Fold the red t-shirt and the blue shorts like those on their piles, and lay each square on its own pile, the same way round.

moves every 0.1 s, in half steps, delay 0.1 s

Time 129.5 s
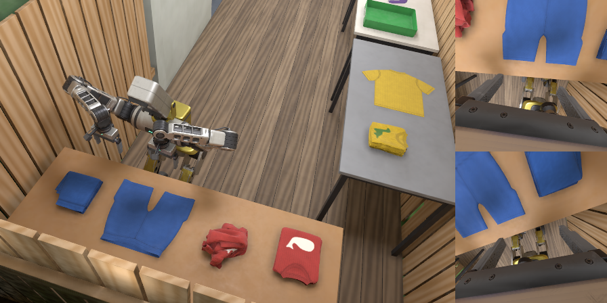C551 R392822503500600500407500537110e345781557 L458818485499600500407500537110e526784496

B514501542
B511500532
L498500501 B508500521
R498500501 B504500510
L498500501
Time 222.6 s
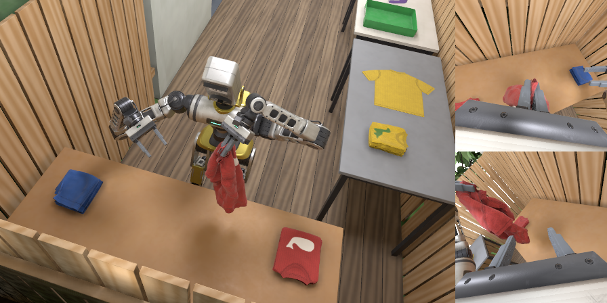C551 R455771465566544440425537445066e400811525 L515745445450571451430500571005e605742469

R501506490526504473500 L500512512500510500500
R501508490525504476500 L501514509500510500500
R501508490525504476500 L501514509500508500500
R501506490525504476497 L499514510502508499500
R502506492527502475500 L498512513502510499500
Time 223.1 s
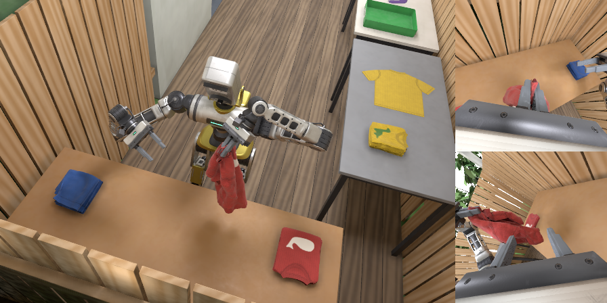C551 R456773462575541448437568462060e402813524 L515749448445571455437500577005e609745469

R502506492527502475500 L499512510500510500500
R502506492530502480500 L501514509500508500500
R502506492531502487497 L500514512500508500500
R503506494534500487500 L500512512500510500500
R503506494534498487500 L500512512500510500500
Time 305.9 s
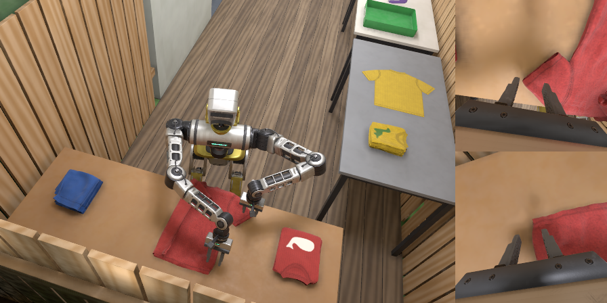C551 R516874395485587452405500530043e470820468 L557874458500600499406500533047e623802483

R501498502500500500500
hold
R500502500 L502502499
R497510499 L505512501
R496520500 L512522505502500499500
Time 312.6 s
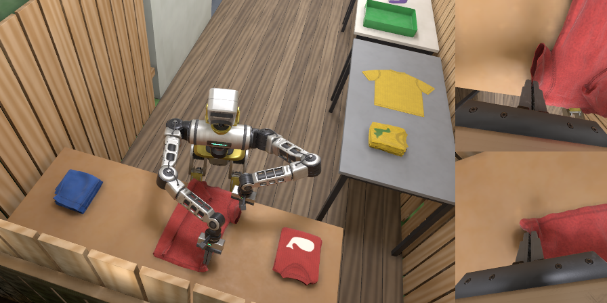C551 R508877396485587452404500530002e460820468 L547868464501600500406501533002e615797478

R482488506501500502500 L452472516
R482490506 L455478514
R484492505 L460484514
R485496506 L461488513
R485498506 L461490513e463482491
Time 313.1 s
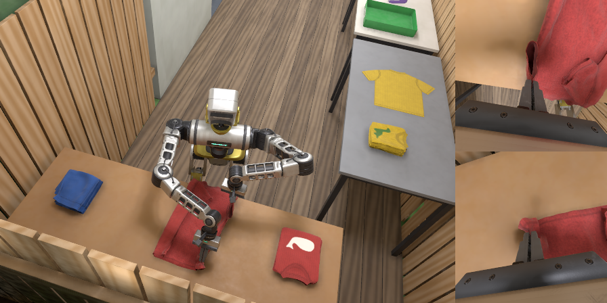C551 R503874398485587453405499530002e455817468 L535861468501600500406501533002e604792474

R487498505 L461494513
R484498505 L461496513
R484500505 L460500514
R482500506 L456502516
R482502506 L454506517
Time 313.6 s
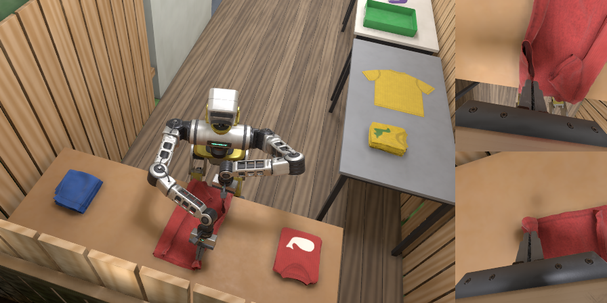C551 R498874399485587453405499530002e449816469 L523859472501600500406501533002e591788471

R482502506 L454508517
R482504506 L453510515e450494494
R482504506 L453512515
R482506506 L454516517
R482508506 L454522517
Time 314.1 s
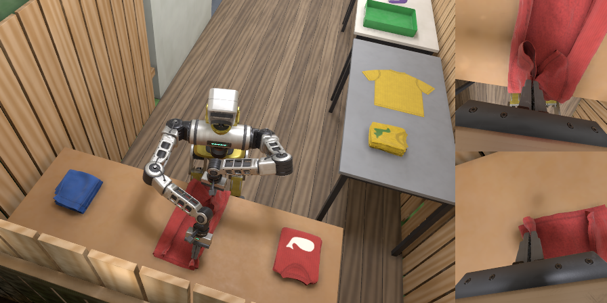C551 R494875401485587453405499530002e444816470 L510862477501600500406501533002e577788469

R483512507 L456530516
R485514506 L460536514
R489516504 L465538511
R488516503 L471538510
R490518503 L479540507
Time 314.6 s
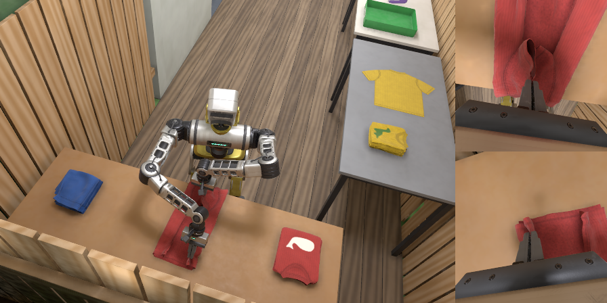C551 R490877402485587453405499530002e441817471 L500870480501600501406501533002e567791467

R495516503 L483540507
R498510501 L490526503e484504500
Le494498501
hold
R500500500
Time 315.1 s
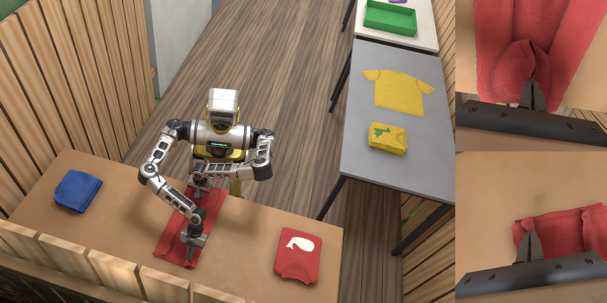C551 R488881403485587453405499530002e440819471 L496877482501600500406500533002e561794467

hold
R498504501 L498506501
R498506501499500498500 L497514502
R497506499 L494516501
R497504499498500501513 L494512501500498500514
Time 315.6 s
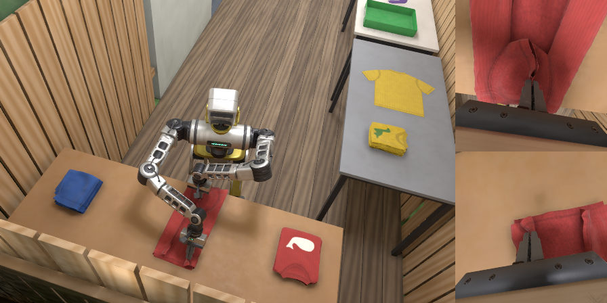C551 R488881403485587452405500530002e440819471 L496879482501600500406500533002e560795466

R496504500498500501500 L492506502
R493502504500500500518 L489502504498500501522
R487502505 L485500506
R487500505500500500516 L485500506500500500517
R484500505 L485500506
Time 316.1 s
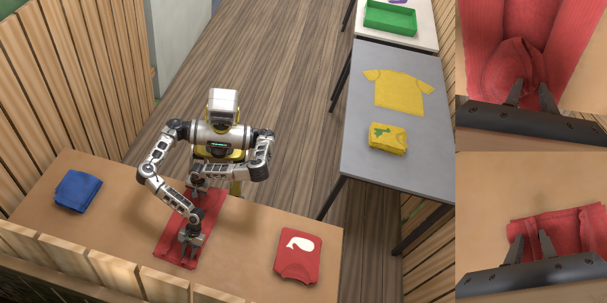C551 R486882404485586452405500530048e437819472 L493881483500600500406500533050e556797467

R482500506 L483500507
R481500506 L479500507
R481500506 L476500507
R478498506 L474498508
R476498507500500500497 L475496509
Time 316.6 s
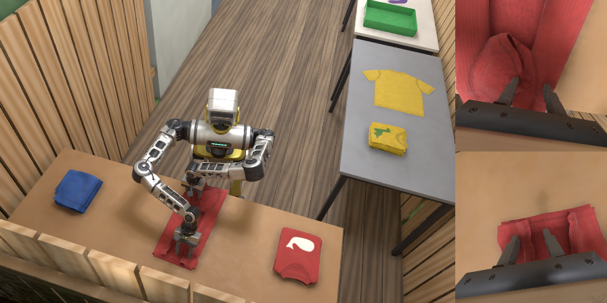C551 R481882405485586452405500530048e433819473 L488880485501600500405501533050e552797467

R476496507 L480496509
R479496507 L487494505500500500503
R480486509 L497486502
R481476511500500500503 L506474499
R483460514 L514458496
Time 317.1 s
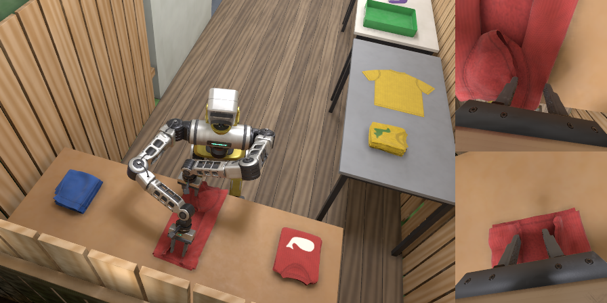C551 R475879408485586452405500530048e426817477 L484877486501600500405500533053e549797469

R485446518 L522444494e534466503
R486434520 L531432494e545460506
R489432520 L534430492e550464506
R494456513 L523454496
R498486504500500500503 L508484498
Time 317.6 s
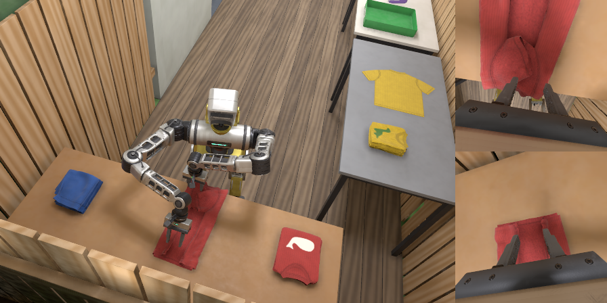C551 R472864412485586451405500530048e422811481 L491862485500600500405500533053e558789470

hold
hold
hold
hold
B501500495
B505500481
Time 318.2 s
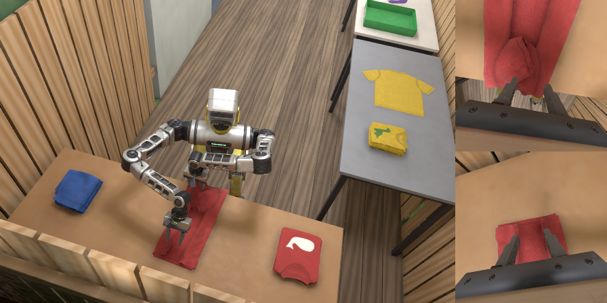C551 R471864412485586452405500530051e421810481 L491861484501600500406501533053e559788470

L498500501 B509500463
R497500499 B513499449
B514499441
R498500501 B514499442
B512500451
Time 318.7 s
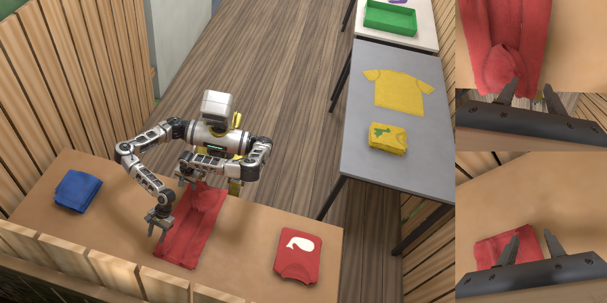C551 R448864416477586455411500545051e412810491 L480861484501600500412501548053e547788460

B508500467
R502500499 B503500486
R503498498
hold
R500500500
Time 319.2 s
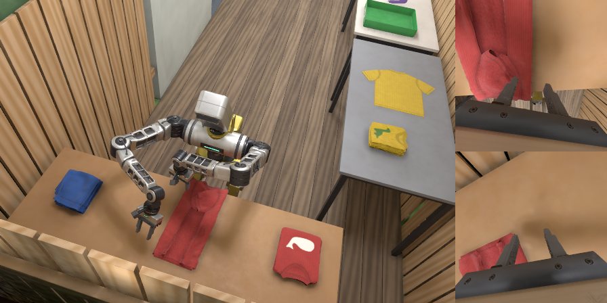C551 R438864420474586457415500552051e406810499 L474861485501600500416501555053e537788454

hold
hold
hold
R500498500502506492500 L523498487501486502500
R502496499504514484500 L545496474503470505500
R503496498505518481500 L553496465506464506500
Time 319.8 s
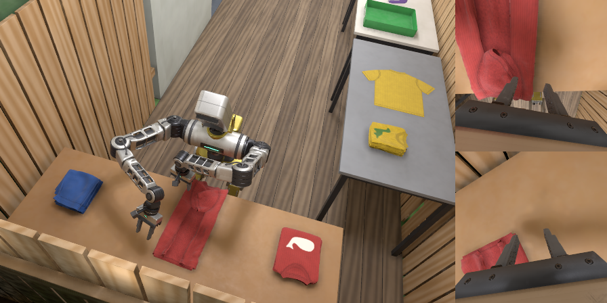C551 R438863420477588459418505557051e406810499 L479861482499600501411499546053e543787452

R503498498502516480500 L550498462506466506500
R502498499502516480500 L546498460505466504500
R503498498505516481500 L544498456505466504500
R506498499505516481500 L540498454505464504500e566496494
R506498499503518482500 L536498454503464505500
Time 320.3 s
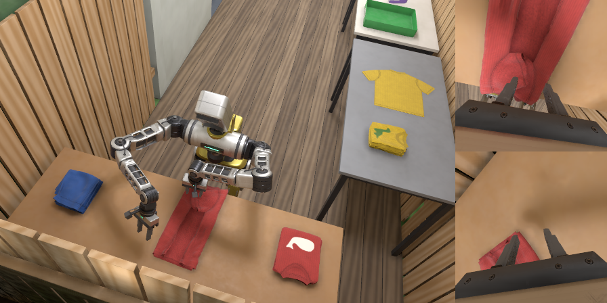C551 R439863419487593465428515568051e406812498 L491860472493600505402493518053e559788448

R505498497502518480500 L530498453503466505500
R507500496504516479500 L527500450505466504500
R505500497505516481500 L523500448505466504500
R508498498503516482500 L519500450503466505500
R508500498502516480500 L515500450503466505500
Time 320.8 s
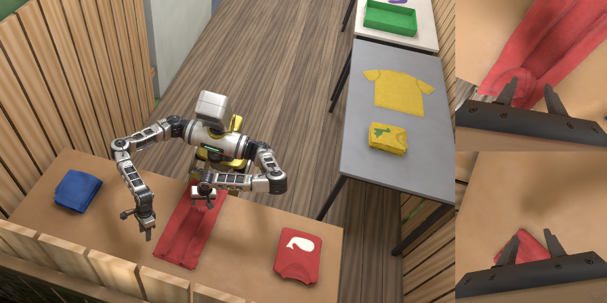C551 R440863418498595470443524579051e406813498 L498860459487599505402488485053e574789447

R507502496505516481500 L510500448505466504500
R507502496508520482500 L505500444507466505500
R510500494509524483500 L502502439510468506500e515512498
R512502493509524483500 L498504432510468506500
R513502490511524482500 L494504425507468505500
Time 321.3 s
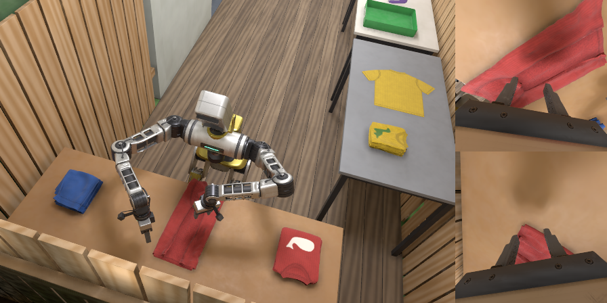C551 R443863417511596475466527590051e407816496 L500860442479598507414485452053e581793447

R512504489512526484500 L492506422507468505500
R514506488512526484500 L490508418510470506497
R515506487512524484500 L490510418510470506500
R515506487511524482500 L486510420508468507500
R516506488509524483500 L485508426508468507500e473516490
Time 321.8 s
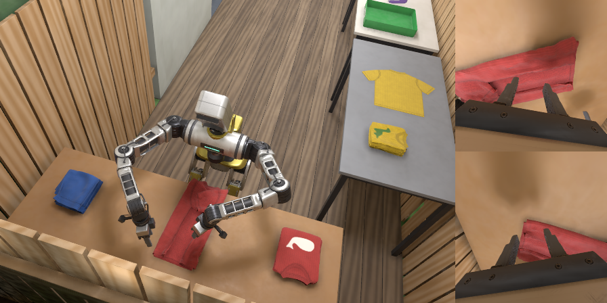C551 R446864414519596482490521597051e411817492 L498862422473596509430487430050e579799444

R515508487510524485500 L483510431510470506500
R517510486511524487500 L482512437509472504500
R518512483511524487500 L481516444510474501500
R518516483511524487500 L478520450510476501500
R517520481511524487500 L475524452510476501500
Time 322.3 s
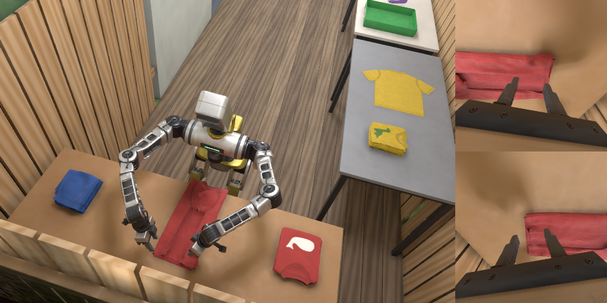C551 R451867410529595486514511598051e416820488 L493866405467594510452493413050e570805441

R520522479511524487500 L474526455510476501500
R519522480512522489500 L475526461510476501500
R512514489508514493500 L486516476507484500500
L495506491
L499498498498500501500
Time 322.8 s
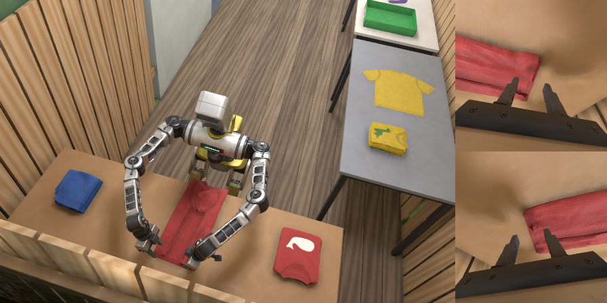C551 R455871406535593488532500595051e423823483 L488871395465593512469501405050e557813440

hold
R500504500 L502502499
R500520500502498499500 L502520499502502499500
R498538501503498498500 L502538499503502498500
R498544501505498497500 L501542497504502500500
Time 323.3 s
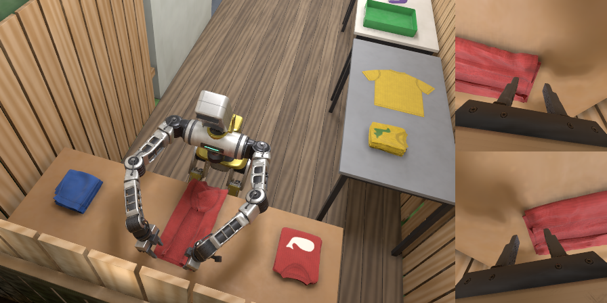C551 R455874406536593489531499595051e423824483 L488874395465593513468501405050e557814439

R498536501503498498500 L501534497504502500500
R500528500 L500528500
R500522500 L500524500
R500518500 L500518500
R500512500 L500512500
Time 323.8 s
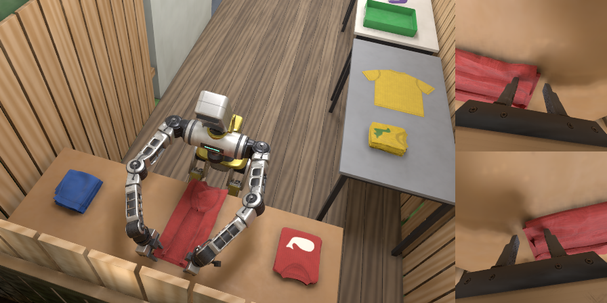C551 R455883406537592492530497595051e425829482 L488882395465592516467503406050e555820439

L500506500
hold
R500500500
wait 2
R500502500
R502504499 L498504501
R503506498
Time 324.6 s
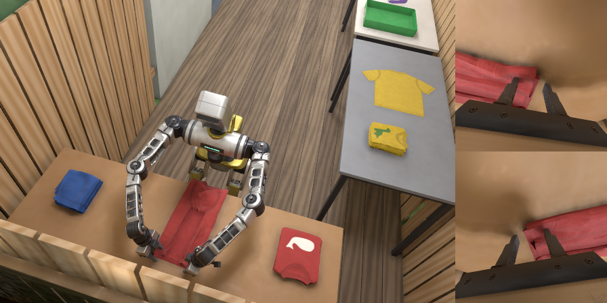C551 R455884406537593491530497595051e425830482 L488884395465593515467503406050e554821439

R504508500 L498506501
R503508501 L498506501
R502508499 L498506501
R502508499 L497506499
hold
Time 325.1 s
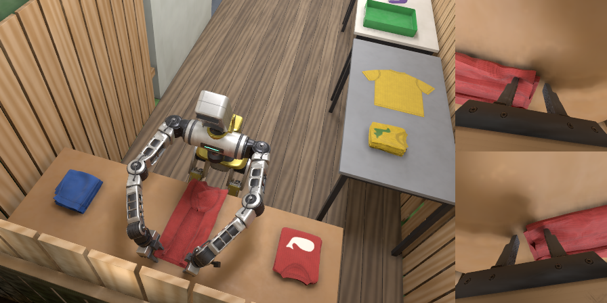C551 R455885406537592491530497595051e425830482 L488885395465593515467503406050e554821439

R501510502 L499506503
R502510503 L500506504
R503510505502500499492 L501506506499500498493
R504510507 L501506506
R502510508501500502490 L503506505500500500493
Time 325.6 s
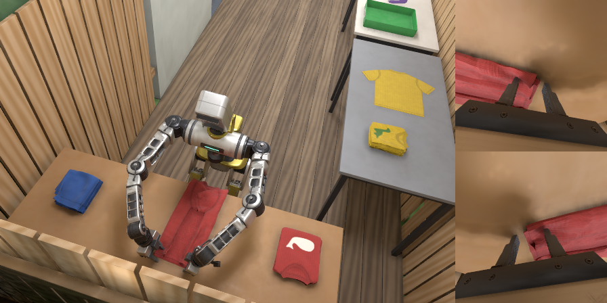C551 R456885407538592492530496595045e425830482 L488885396466593516467503406043e555821439

R502510508 L503506505
R501510506500500500490 L503508505500500500490
R501510506500500500490 L502508508500500500490
R501512506500500500495 L501508506500502500495
R502512508 L502510508
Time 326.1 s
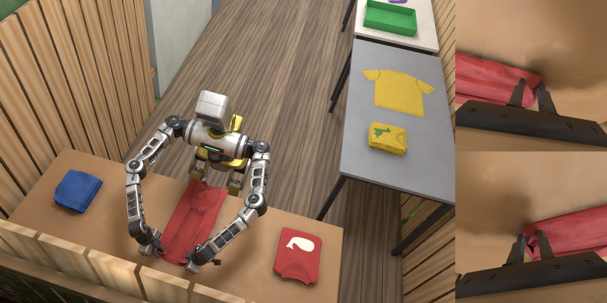C551 R456885408537592492530496595025e423830483 L488885398465592515467503406026e557820439

R502512508501500502492 L503510505499500498491
R502512508 L504510507
R502512508501500502495 L503510505502500499496
R501512509 L504510507
R500512507 L503510505
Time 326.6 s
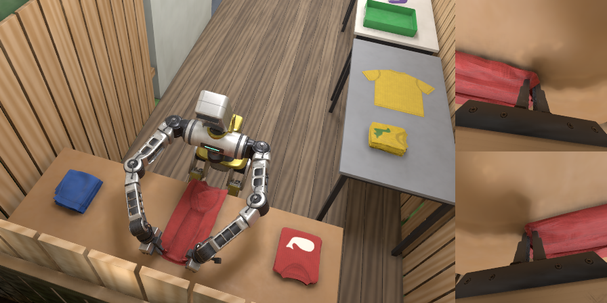C551 R457885410537593491530497595008e421830485 L488885399465592515467503406009e559819439

R500512504
hold
R501514502
hold
hold
hold
R499512503
hold
R501514502
hold
hold
R499512503
hold
hold
R501514502
hold
hold
R499512503
hold
hold
hold
R501514502
hold
R501512502
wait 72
L502510503499500498500
R499508503500502500500 L502506503
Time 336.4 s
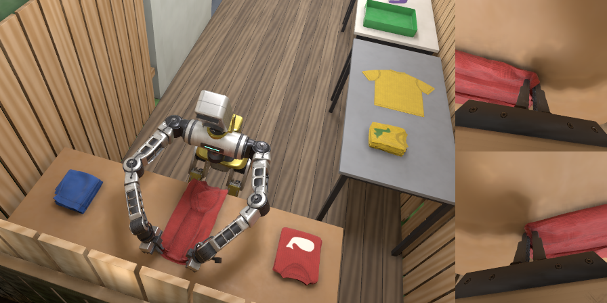C551 R457885411537593491530497595008e420830485 L489885400465592516467503406009e560819439

R500504504498504501500 L504502502497500499500
R500496504497504502500 L504494502496500500500
R501488506497504502500 L503486505496500500500
R502478508497504502495 L501478506494500501500
R502470508494504501500 L504472507494498501495
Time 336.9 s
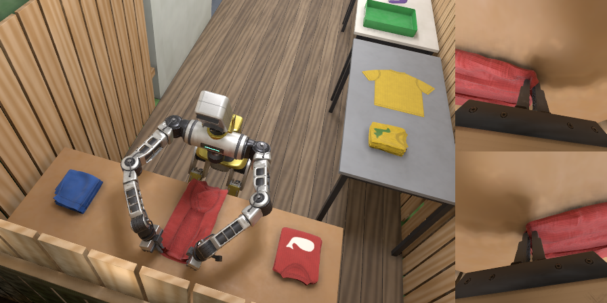C551 R458883411536593488533499594006e417830487 L489883401465593513467500406007e562817439

R503464510492502502500 L505464509494496501500
R504460511492502502500 L504460511495496503500
R506458515494502501500 L505458516493498504500
R507458517495504503500 L506458518492498502500
R506456518493504504500 L506456519492498502500
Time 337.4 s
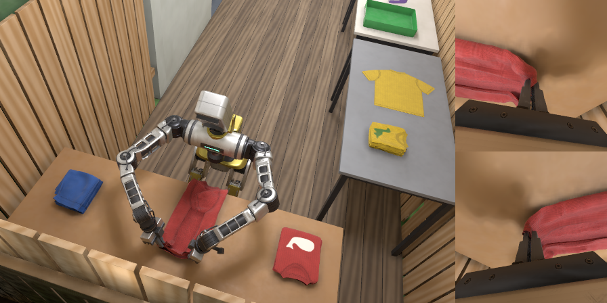C551 R459874414534592482535506593004e412825491 L490874404463593506469494405004e569810440

R506456519490504503500 L509456520492496502500
R508454523490504503500 L508456523490496503500
R509456525490504503500 L508456526490496503500e531460517
R509458527490504503500 L510458526490496503500
R510462529490504503500 L510462529490496503500
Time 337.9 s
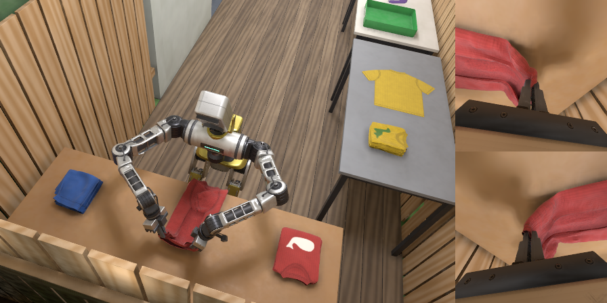C551 R461861421529592472539515591004e406817497 L492860410460592496473484405004e579798444

R512466530492504502500 L511468531492496502500
R511470531492504502500 L511472531493496504500
R512474532492502502500 L512474532493498504500
R514476536492502502500 L514476536492498502500
R513480539493504504500 L515480538492496502500
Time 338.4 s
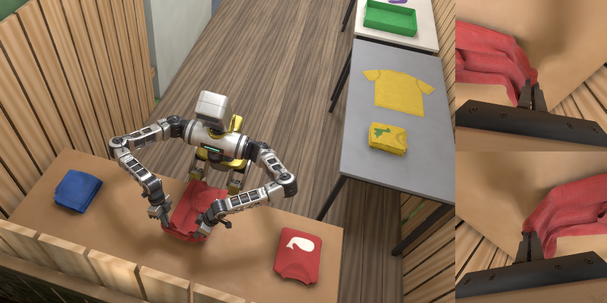C551 R464853429526590465541523588004e402814502 L495853418458590488476477406004e586793448

R512484537493504504500 L514484536492496502500
R508490523 L508490523
hold
R500500500500500500500
hold
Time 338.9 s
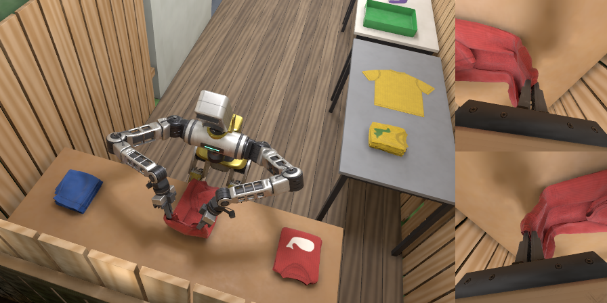C551 R466849436524589460543527586004e400811505 L498849425457589483479472407004e591789452

hold
hold
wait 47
B498500500
B489500500
B476500500
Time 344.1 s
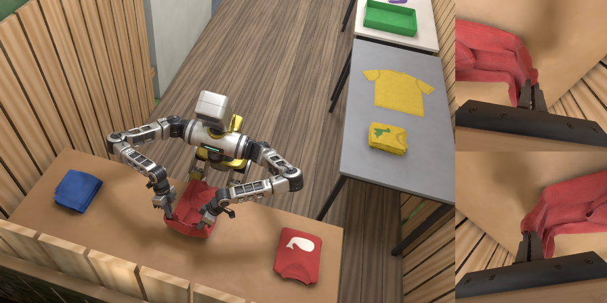C551 R466849436524589460543527586004e400811506 L498849425457589483479472406004e590789452

L500498504498500501500 B462500500
R501498502 B452500501
L501498502 B444500501
B439500500
B438500500
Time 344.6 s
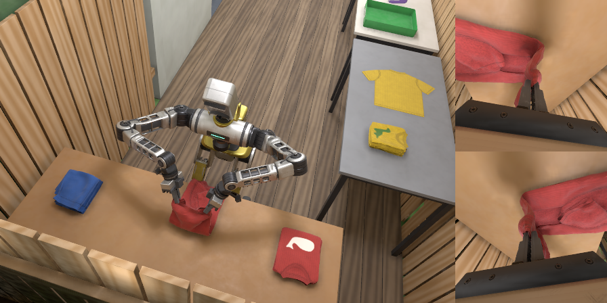C551 R475849462524589460542527586004e409811531 L507849451457588483479472407004e599789478

B441500500
B448500501
B458500501
B470500500
B483500500
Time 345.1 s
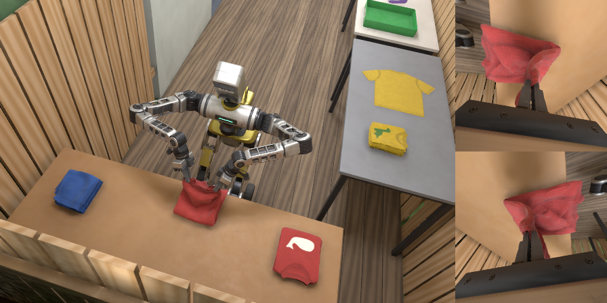C551 R483849486524589460542528586004e416811553 L515849475456588483479471407004e607789500

hold
hold
hold
hold
hold
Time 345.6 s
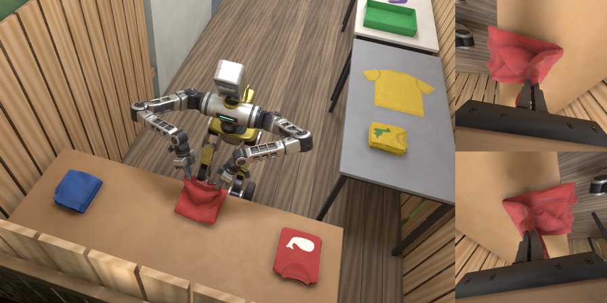C551 R484849488524589460542527586004e417811557 L515849477457588483479472406004e608789504

hold
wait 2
R506514510496502500500 L507514508497498502500
R511528519492504502500 L512530516492496502500
R513536523490504503500 L512534521490496503500
R513536523490504503500 L512534521493496504500
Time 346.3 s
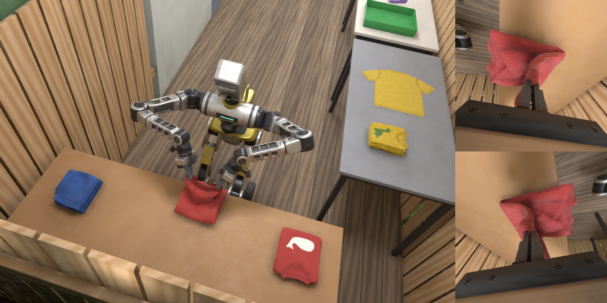C551 R485853490522587456543531585004e417813558 L517853480456587479481468407004e610789505

R513534523490504503500 L512534521493496504500
R513532523492504502500 L512534521492498502500
R508532523493504504500 L510532522492498502500
R506532522495502503500 L508532523495498503500
R507534521494502501500 L507532524495498503500e506526490
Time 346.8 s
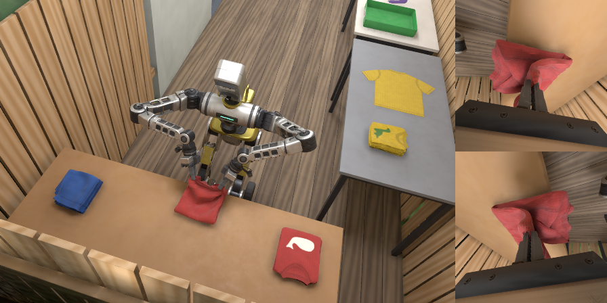C551 R488863497518584449545539580004e415817559 L520863486454584472485461409004e612791506

R507534521494502501500 L507534521494496501500e506530487
R506530519495502503500 L508530518494496501500
R506526518495502503500 L507526517494498501500
R506524515 L505524513
R504522511497502502500 L503524510498498501500
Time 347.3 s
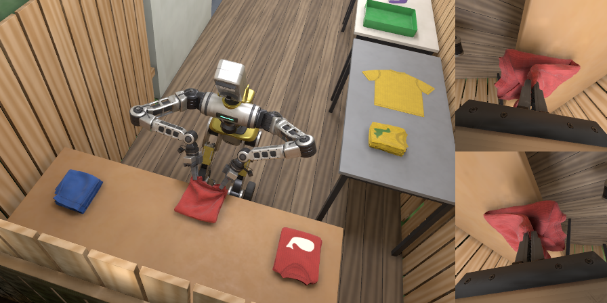C551 R490870502516582445546543578004e415821559 L522870491453582467487456411004e613796503

R502520508 L503520510497498502500
R503518510497502499500 L502518508
R502516508497502499500e499506498 L503516505
R502514503497502502500 L502512503498498501500
L501508502
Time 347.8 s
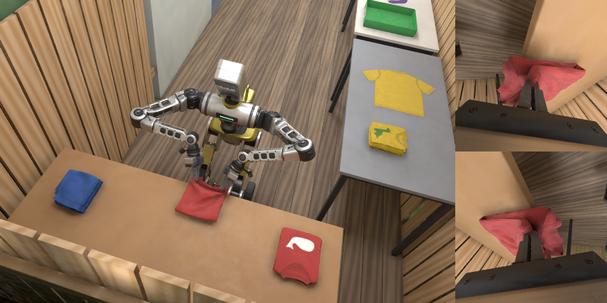C551 R491875504514581443547546576004e415824559 L522875493453581465488455412004e613800501

L498502501498500501500
L500500500
hold
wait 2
R497500499
hold
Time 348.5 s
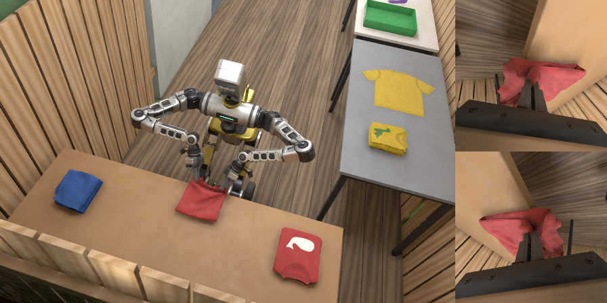C551 R491876504514580442546546576004e415824558 L522876493452580464489454412004e613802501

hold
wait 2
R502508499 L501506502
R503516501 L499514503499500498500
R502514503 L500514504
R503508505499500498510 L502510503500500500510
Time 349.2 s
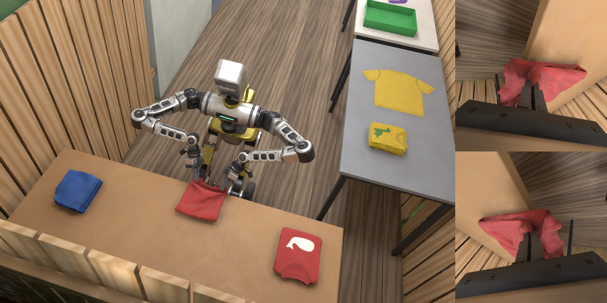C551 R491878504514581442546546576004e415825558 L522877493453580464488454412004e612803500

R502504508502498499500 L504504507502500499500
R502502508503498498513 L502502508503500498513
R503500510503498498500 L502498511505502497500
R504500511506498499514 L504498511506502499514
R505498513506498499500 L505500513506502499500
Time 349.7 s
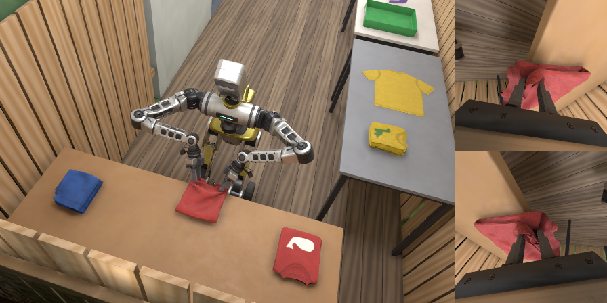C551 R492879506516582444546544577039e415826559 L523878495454582467487456411039e613802500

R505498513506498499500 L506500515506504499500
R506500519510496497500 L506500519510504497500
R509500525511494496500 L509500525511504496500
R510500529513494495500 L510500529513506495500
R512500532513494495500 L512500532513506495500
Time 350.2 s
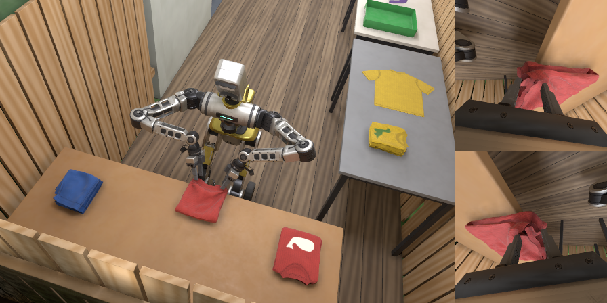C551 R494879511519585451545537582041e414825560 L525878500455585474484463408041e614801501

R511500531513494495500 L511500531513506495500
R510498526513494495503e498488504 L511498528513506495503e510502506
R508488523514494496500 L508488523514506496500
R506476519514494496500 L506476519514506496500
R505458513511494496500 L504458514511504496500
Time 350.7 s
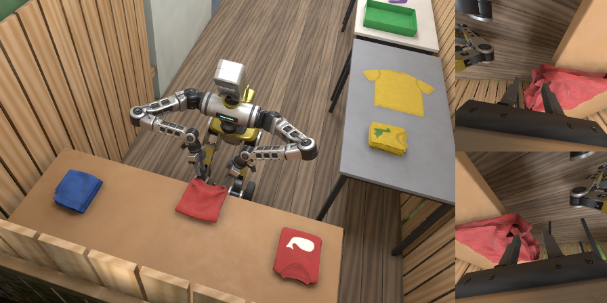C551 R496878518526589463541524588044e414823561 L528877508457590487477476406044e617800503

R503450510511496496500 L502450511511504496500
R501466506 L501466506508504498500
hold
R500500500 L500500500
hold
